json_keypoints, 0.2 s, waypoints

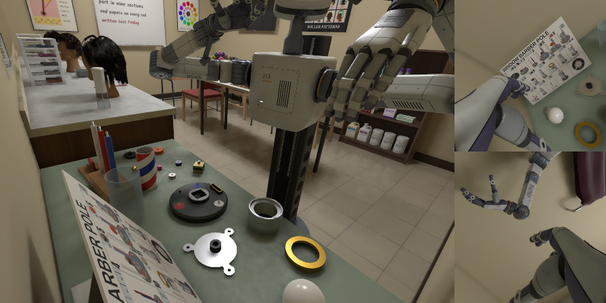R 435 32 552, 72 51 47, -54 84 -9, 96, tips 15 -12 123, 23 106 124, 6 106 125, -10 40 67, -21 39 60. L 521 360 383, 0 0 -100, -98 20 0, 96, tips 15 12 123, 21 -106 124, 4 -106 125, -13 -107 122, -28 -104 102. Base. Camera 932 446 470, -69 -58 -44, -66 75 5
{"right": {"points": [349.2, -29.3, 495.0, 466.5, -16.6, 557.0, 404.0, 80.6, 546.8], "thumb": [15.1, -12.3, 123.0], "index": [23.2, 105.6, 124.3], "middle": [6.1, 106.3, 125.3], "ring": [-10.1, 40.0, 66.6], "little": [-21.1, 38.6, 60.0]}, "left": {"points": [520.4, 360.0, 503.2, 463.8, 371.5, 383.0, 577.4, 348.2, 383.3], "thumb": [15.0, 12.0, 123.1], "index": [21.1, -105.6, 124.2], "middle": [4.0, -106.2, 125.3], "ring": [-12.6, -106.9, 121.5], "little": [-28.2, -104.4, 102.2]}, "base": [0.0, 0.0, 0.000]}

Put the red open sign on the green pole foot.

{"right": {"points": [350.6, -48.7, 500.7, 481.6, -49.2, 525.4, 430.1, 54.6, 528.8], "thumb": [14.9, -12.0, 123.1], "index": [22.6, 105.6, 124.3], "middle": [5.4, 106.3, 125.3], "ring": [-10.2, 40.1, 67.5], "little": [-21.4, 38.9, 60.6]}, "left": {"points": [520.3, 361.4, 502.3, 463.4, 371.5, 382.2, 577.1, 348.2, 382.5]}, "base": [0.2, -0.3, 0.000]}
